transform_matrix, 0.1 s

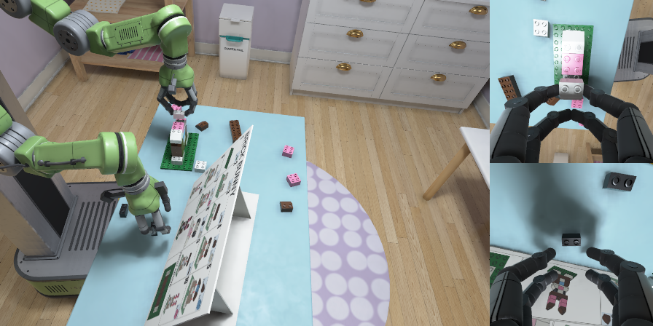R 399 -304 776, 20 2 -98, -7 100 0, 42, tips 19 -29 147, 18 29 146, -18 29 147, -18 -29 147. L 437 29 855, 0 0 -100, -99 10 0, 24, tips 19 20 145, 18 -21 146, -18 -4 140, -18 5 140. Base. Camera 529 -751 1498, 10 65 -75, 99 -7 7
right matrix: -0.978 -0.065 0.198 0.399 -0.063 0.998 0.017 -0.304 -0.199 0.004 -0.980 0.776; gripper: 0.042; thumb: 0.019 -0.029 0.147; index: 0.018 0.029 0.146; middle: -0.018 0.029 0.147; ring: -0.018 -0.029 0.147
left matrix: -0.104 -0.995 0.000 0.437 -0.995 0.104 -0.001 0.029 0.001 0.000 -1.000 0.855; gripper: 0.024; thumb: 0.019 0.020 0.145; index: 0.018 -0.021 0.146; middle: -0.018 -0.004 0.140; ring: -0.018 0.005 0.140
base: 0.000 0.000 0.000

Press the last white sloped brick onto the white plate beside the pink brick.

right gripper: 0.043; index: 0.018 0.030 0.146; middle: -0.018 0.028 0.147; ring: -0.018 -0.028 0.147
left gripper: 0.010; thumb: 0.019 -0.014 0.127; index: 0.018 0.026 0.117; middle: -0.018 0.023 0.121; ring: -0.018 -0.022 0.121
